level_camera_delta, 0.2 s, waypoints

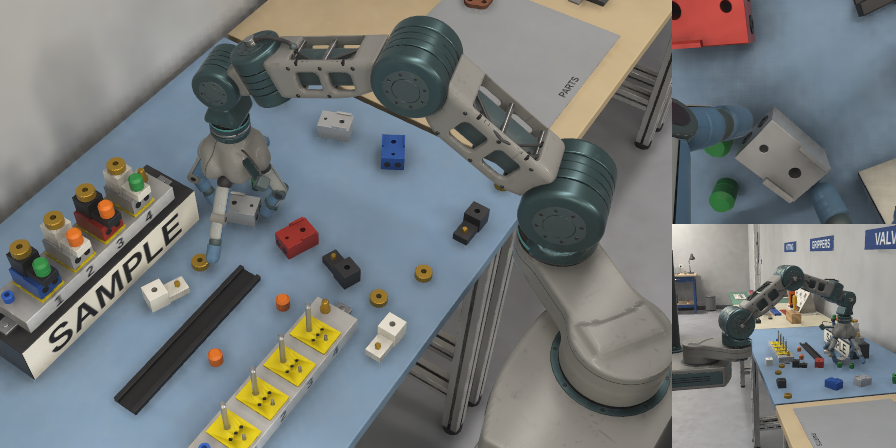R -157 1118 975, 0 100 0, -97 0 26, 66, tips 0 -43 158, 124 0 138, 0 42 157, -124 0 138. Base. Camera 1149, 0 77 64, 100 0 0

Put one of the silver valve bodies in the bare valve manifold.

R500503500501498500496t500506500i500500500m500494500r500500500 B500500500
